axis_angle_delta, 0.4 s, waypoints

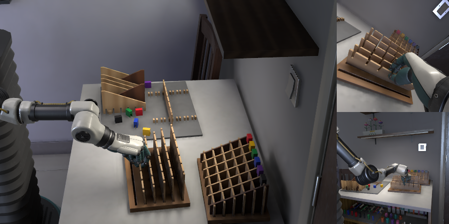R 597 -393 74, 26 7 -96, 96 0 26, 0, tips 15 40 124, 24 53 125, 5 55 125, -10 42 56, -22 42 51. Base. Camera 625 -1695 1067, 4 85 -53, 100 -6 -1

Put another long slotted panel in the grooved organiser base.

position: -0.2 0.1 -1.2; rotation: -0.27 -0.96 -0.06 8.0; thumb: 0.1 2.2 -0.9; index: -0.3 -1.0 -0.5; middle: 0.0 -1.2 -0.6; ring: 0.0 0.0 0.0; little: 0.1 -0.1 0.1
base: 0.0 0.0 0.0
